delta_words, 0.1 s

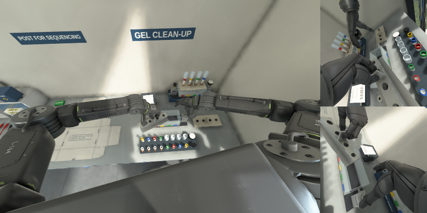R 135 550 341, 0 100 0, -66 0 75, 81, tips 13 -11 103, 20 89 104, 5 90 105, -9 33 56, -18 33 50. L -35 550 292, -12 99 1, -87 -10 -49, 1, tips 13 -33 104, 19 -47 105, 6 -47 105, -8 -35 47, -18 -35 43. Base. Head -14 56. Camera 1531, 0 83 56, 100 0 0

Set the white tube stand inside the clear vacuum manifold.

R right 0 tipaway 0t500500500i500500500r500500500l500500500 L right 28 up 1 away 23 tipaway 2 cw 11 tipright 3 close 1t501486495i499507498m499506497r500500500l500500501
